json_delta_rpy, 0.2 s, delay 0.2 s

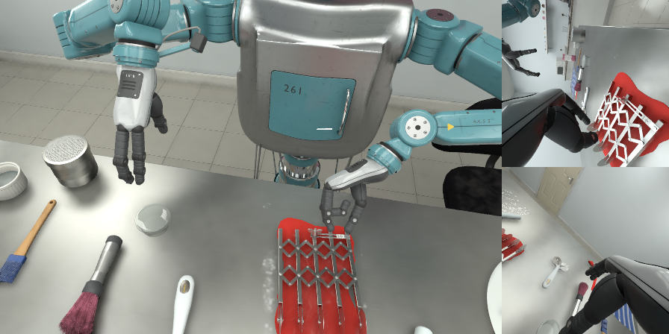R 486 -247 277, 0 0 -100, 100 0 0, 96, tips 15 -12 123, 21 106 124, 4 106 125. L 458 92 111, 64 4 -77, -16 98 -8, 8, tips 15 -30 124, 15 -63 125, 7 -43 72. Camera 854 -2 687, -66 -13 -74, -20 98 0

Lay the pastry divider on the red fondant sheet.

{"right": {"position": {"x": 0.0, "y": 0.1, "z": 0.0}}, "left": {"position": {"x": -0.4, "y": 7.6, "z": 9.3}, "grip": 0.11, "thumb": {"thumb_x": -0.4, "thumb_y": 1.1, "thumb_z": -0.1}}}
